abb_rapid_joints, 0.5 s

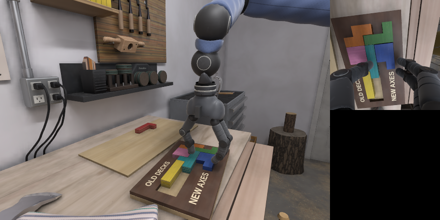R joints 110 19 -113 121 -68 8 17, 595 -3 71, -1 -3 -100, -99 13 1, 61, tips 0 -43 177, 15 40 179, -15 41 178. Torso joints 724. Camera 456 491 329, 47 -85 -24, -88 -48 -2
MoveAbsJ [109.7,19.3,-113.3,121.0,-68.1,8.3,16.8], vmax, fine, tool0;
g_MoveTo 60.7;
Set_thumb [0.0,-42.7,177.1];
Set_index [15.2,40.4,178.6];
Set_middle [-15.2,40.6,178.1];
Set_torso [724.2];

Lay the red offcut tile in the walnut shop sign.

MoveAbsJ [108.1,25.8,-114.0,110.8,-70.9,9.6,49.6], vmax, fine, tool0;
g_MoveTo 73.1;
Set_thumb [0.0,-48.8,176.9];
Set_index [15.2,46.9,178.4];
Set_middle [-15.2,46.8,177.9];
